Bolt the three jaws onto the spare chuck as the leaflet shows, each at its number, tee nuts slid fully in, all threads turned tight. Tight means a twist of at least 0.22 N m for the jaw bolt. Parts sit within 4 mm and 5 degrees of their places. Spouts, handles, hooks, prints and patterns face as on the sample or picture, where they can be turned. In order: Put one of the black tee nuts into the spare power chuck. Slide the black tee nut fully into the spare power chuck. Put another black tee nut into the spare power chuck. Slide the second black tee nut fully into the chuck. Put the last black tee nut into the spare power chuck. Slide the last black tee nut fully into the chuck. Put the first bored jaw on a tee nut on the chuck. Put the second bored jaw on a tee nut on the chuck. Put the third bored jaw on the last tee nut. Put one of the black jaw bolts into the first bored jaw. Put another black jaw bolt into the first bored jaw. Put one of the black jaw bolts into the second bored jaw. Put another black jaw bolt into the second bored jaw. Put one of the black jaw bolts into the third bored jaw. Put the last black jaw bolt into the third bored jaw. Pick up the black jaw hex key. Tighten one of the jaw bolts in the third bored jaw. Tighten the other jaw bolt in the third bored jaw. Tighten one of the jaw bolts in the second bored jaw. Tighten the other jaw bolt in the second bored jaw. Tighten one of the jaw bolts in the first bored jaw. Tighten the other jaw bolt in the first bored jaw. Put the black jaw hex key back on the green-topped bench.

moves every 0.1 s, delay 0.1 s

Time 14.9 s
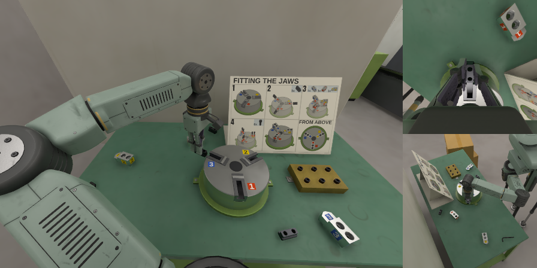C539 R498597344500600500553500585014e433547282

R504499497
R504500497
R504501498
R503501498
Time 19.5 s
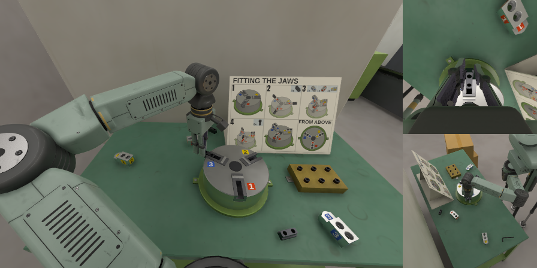C539 R500597343500600500553500585019e433548283

R489500508
R494500509
R501500509
R507500507
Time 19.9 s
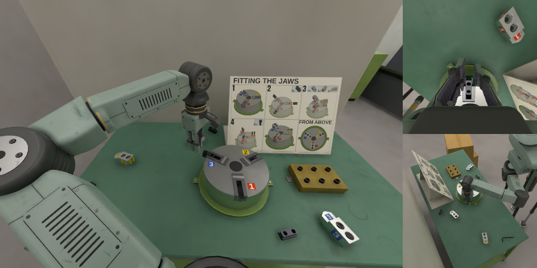C539 R497597346501600500553500585019e433549283

R509500504
R511500499
R513500494e505494502
R513500492
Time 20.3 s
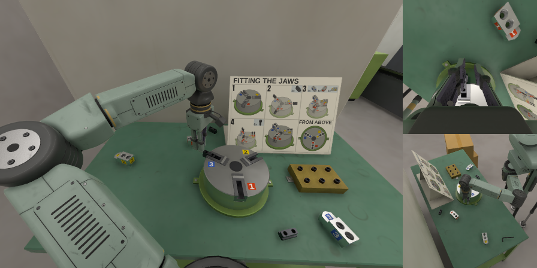C539 R502597347500600500553500585019e435547286

R511500493
R508500495
R505500497
hold
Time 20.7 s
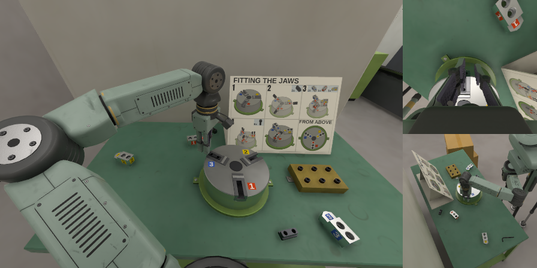C539 R505597345500600500553500585019e437546286

hold
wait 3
R497501502
R493501505500499500500
R493500507500496500500e498504501
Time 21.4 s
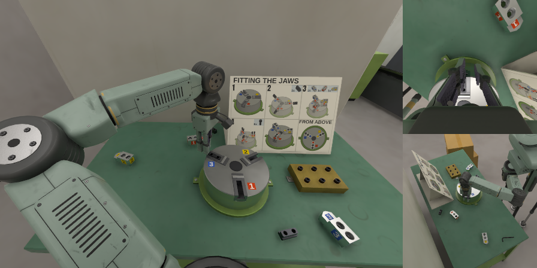C539 R503597346500600500553500585019e436546286

R497499507500492500500e500508506
R501500510500485500500e502509510
R503501515500478500500
R504500520500471500500
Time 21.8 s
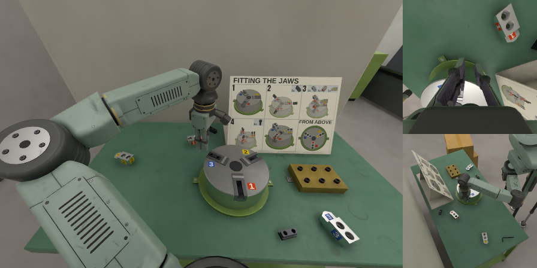C539 R503597349500600500538500592019e436549289

R504499523500465500517e512496513
R505500524500463500500e513497514
R505501524500463500500e512503515
R505500524501463500500e512507517
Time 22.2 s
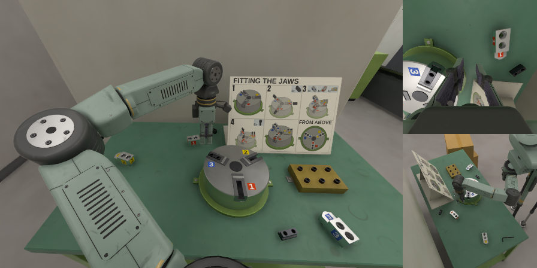C539 R505597360500600499481501598033e443548296

R504500525501463500500
R504500525501462500500
R505500524500462500500
R505500524500463500500e515503515
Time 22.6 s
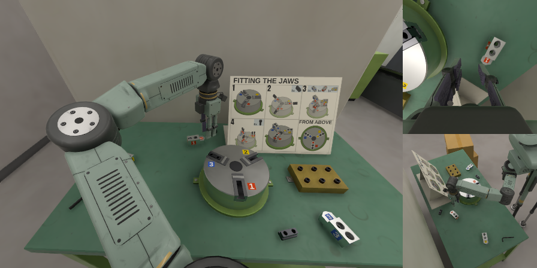C539 R507597371501600499431501573036e450547302

R504501525501463500500e514509517
R504504524501463501500e515505514
R505504525500462501500
R505505524501463500500
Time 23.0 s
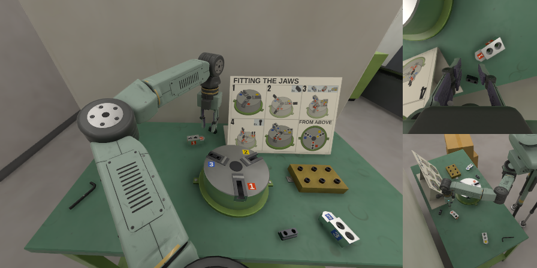C539 R509598380500600499405500532036e455549308

R505506525501463500500
R504507524501463500500
R505509525500462500500
R504510524500464500500
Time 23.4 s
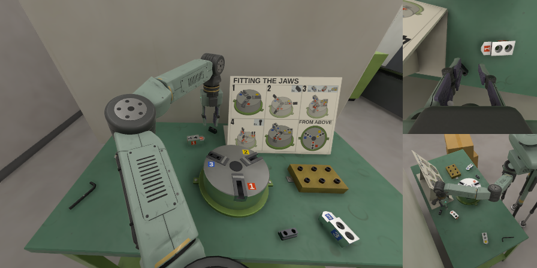C539 R511602392500600500405500470036e466550315

R505511523501465501500
R504510519501470501500
R503509515501477500500
R502506511501484500500
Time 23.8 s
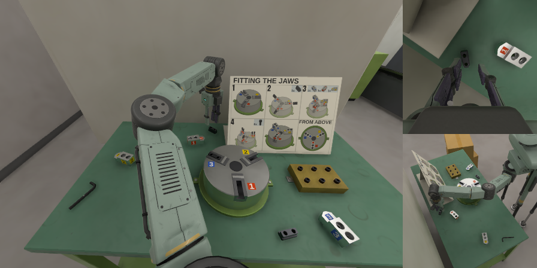C539 R512606401500600500427500432036e474553320

R501504507500490500500
R501502503500496500500
hold
hold
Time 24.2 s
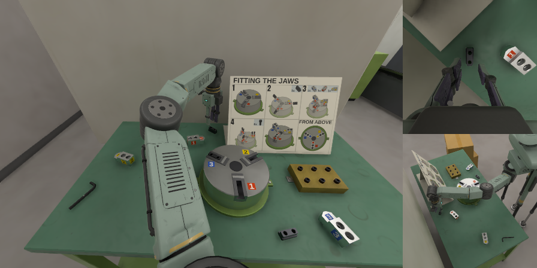C539 R513607403500600500434500425036e476554321

R500500499500500500500
hold
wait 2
R499504501
R499509501
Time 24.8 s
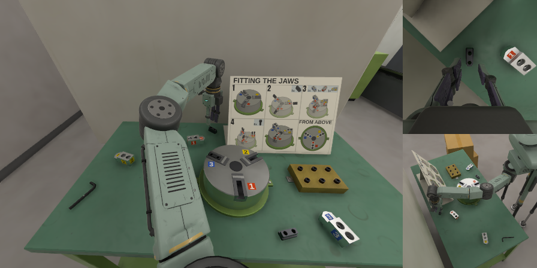C539 R513607403500600500434500425036e476554321

R499516501
R499520501
R499517501
R500512500500501500464
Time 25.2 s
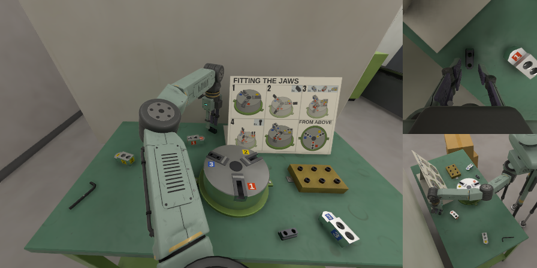C539 R513613403500600500434500425036e475557321

R501507500
R500504500
hold
hold
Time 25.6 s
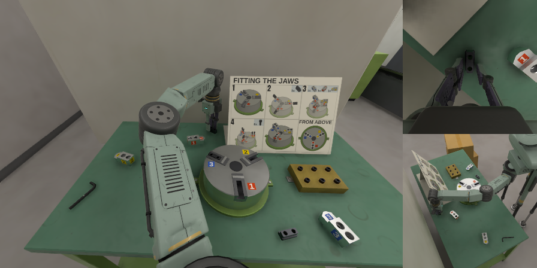C539 R513617403500600500433500426024e474558321

hold
hold
R500493500
R500485500
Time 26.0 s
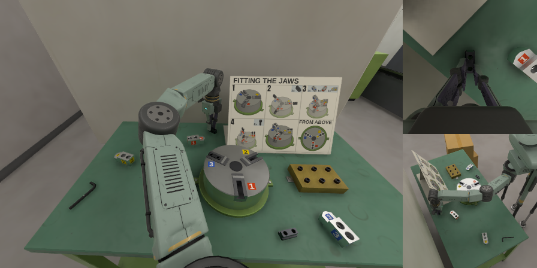C539 R512617403500600500433500426014e474558321

R501472500
R501461500
R500454500
R500453499
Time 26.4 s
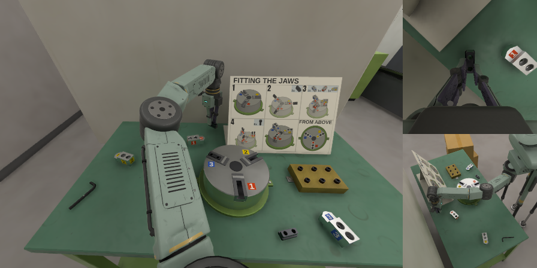C539 R513603403500600500433500426014e478552320

R500455494500503500500
R501457486500508500500
R502464473500516500500
R504473462500523500500
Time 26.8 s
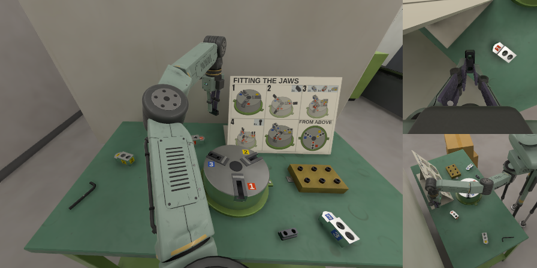C539 R513586400500600500429500430014e480545318

R508481451500531500500e463489478
R513489446499536500500e464498481
R519496446499538500500e471501484
R523499449498538500500
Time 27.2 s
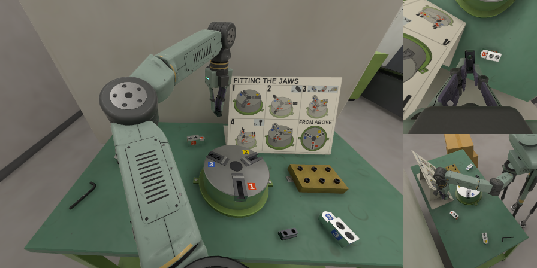C539 R517577378500600502404500472014e463540307

R529500452498540500500
R534501456499539500500
R539504461499539499500
R543507465499539499500
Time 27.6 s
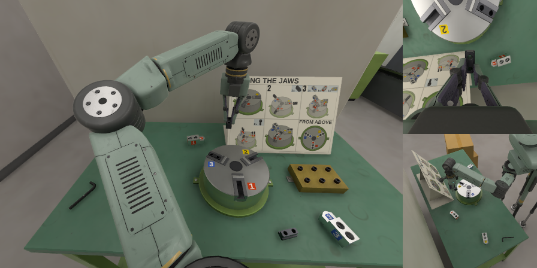C539 R528577360499600501403499522014e460540306

R548510470499538500500
R551513473499537500500
R547517480499531500500
R539521486500525499500
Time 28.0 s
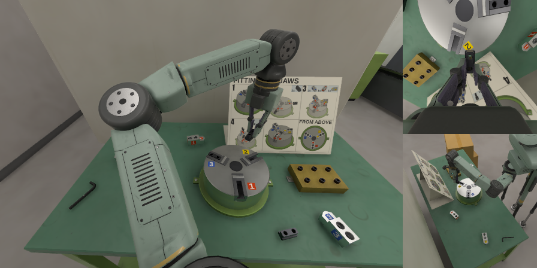C539 R548581347499600500430499571014e468544313

R527523492500517499500
R517525495500510499500
R508523498500505499500
R502519499
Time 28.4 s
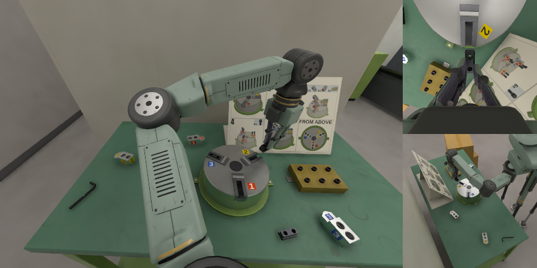C539 R561592342500600500453500588014e476550319

R500511500
R499507500
hold
R500501500
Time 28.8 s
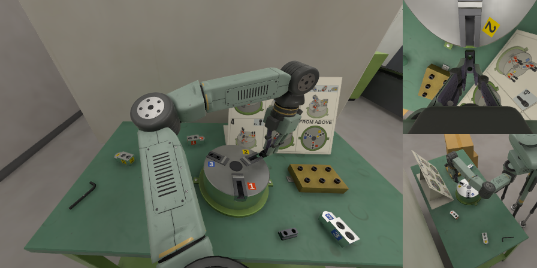C539 R561597342501600500453500588014e475552319

hold
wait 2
R499499499499500501500
R498499498
R497499498
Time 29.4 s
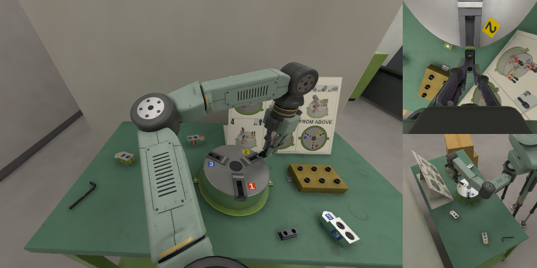C539 R561597342500600500453500588014e475552320

R496499498
R496500498
R497501498
R496501498
